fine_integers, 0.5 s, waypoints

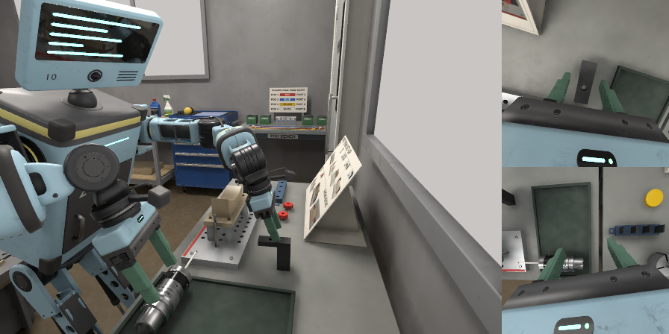R 479 -329 191, 38 6 -92, 18 -98 1, 78. L 635 -21 111, 34 2 -94, 7 -100 1, 54. Base. Camera 714 -667 508, -21 93 -32, 98 21 -2
47891,-32865,19136,-30395,-2819,-6142,7792,63477,-2136,11062,-30899,-1050,-5368,5419,0,0,0

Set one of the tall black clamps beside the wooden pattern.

47911,-32872,19129,-30394,-2821,-6139,7792,64978,-2151,6089,-30919,-830,-5364,5419,9,4,0
